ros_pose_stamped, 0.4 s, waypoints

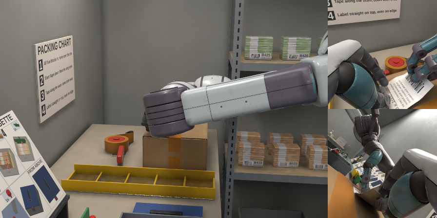R 732 -258 181, 9 73 -67, -16 68 72, 0, tips 21 49 152, 28 64 154, 5 64 154. L 717 -175 164, 21 -51 -84, -98 -16 -15, 14, tips 21 -41 153, 30 -75 154, 6 -75 153. Base. Camera 107 1297 660, 36 -90 -25, -93 -37 1
right_pose: {position: {x: 0.7320, y: -0.2582, z: 0.1807}, orientation: {x: -0.057, y: 0.913, z: 0.397, w: 0.074}}
right_gripper: {position: 0.0000}
right_thumb: {thumb_x: 0.0206, thumb_y: 0.0490, thumb_z: 0.1518}
right_index: {index_x: 0.0281, index_y: 0.0636, index_z: 0.1536}
right_middle: {middle_x: 0.0051, middle_y: 0.0642, middle_z: 0.1537}
left_pose: {position: {x: 0.7170, y: -0.1749, z: 0.1644}, orientation: {x: 0.715, y: -0.638, z: 0.258, w: 0.123}}
left_gripper: {position: 0.0135}
left_thumb: {thumb_x: 0.0212, thumb_y: -0.0407, thumb_z: 0.1533}
left_index: {index_x: 0.0297, index_y: -0.0747, index_z: 0.1542}
left_middle: {middle_x: 0.0062, middle_y: -0.0746, middle_z: 0.1534}
base: {forward: 0.0000, left: 0.0000, turn_left: 0.000}

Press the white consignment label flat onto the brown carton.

right_pose: {position: {x: 0.7330, y: -0.2584, z: 0.1797}, orientation: {x: -0.057, y: 0.913, z: 0.397, w: 0.073}}
right_gripper: {position: 0.0003}
right_thumb: {thumb_x: 0.0230, thumb_y: 0.0680, thumb_z: 0.1447}
right_index: {index_x: 0.0285, index_y: 0.0502, index_z: 0.1476}
right_middle: {middle_x: 0.0067, middle_y: 0.0564, middle_z: 0.1498}
left_pose: {position: {x: 0.7165, y: -0.1747, z: 0.1551}, orientation: {x: 0.717, y: -0.637, z: 0.254, w: 0.126}}
left_gripper: {position: 0.0145}
left_thumb: {thumb_x: 0.0210, thumb_y: -0.0405, thumb_z: 0.1534}
left_middle: {middle_x: 0.0057, middle_y: -0.0752, middle_z: 0.1547}
base: {forward: -0.0001, left: 0.0000, turn_left: 0.000}
